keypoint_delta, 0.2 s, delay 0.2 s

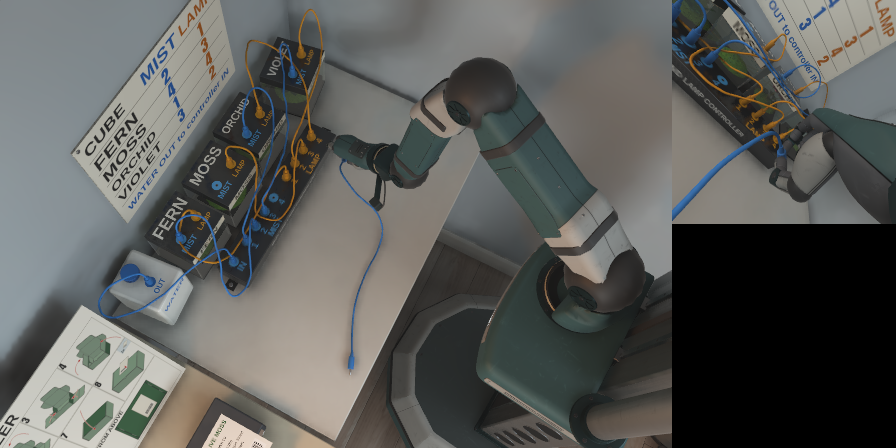R 41 1266 660, -9 94 33, -82 -26 52, 2, tips 17 34 107, 18 57 109, 6 45 62. Base. Camera 1361, 1 93 37, 100 -2 0

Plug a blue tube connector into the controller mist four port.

R504548525534476554537483542t502516492i503485490m500499501 B500500500
